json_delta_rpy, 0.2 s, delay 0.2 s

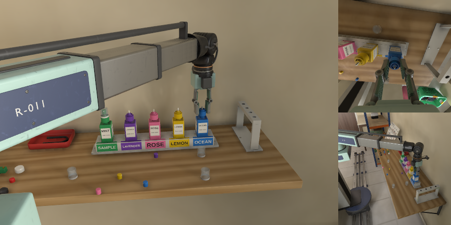R 700 -483 140, 0 0 -100, 15 -99 0, 27. Camera -198 -315 530, 91 -5 -40, -7 -100 -3

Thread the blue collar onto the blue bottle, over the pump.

{"arm": {"position": {"x": 0.0, "y": 0.1, "z": -0.3}, "rotation": {"roll": 0.0, "pitch": 0.0, "yaw": -25.7}, "grip": 0.00}}
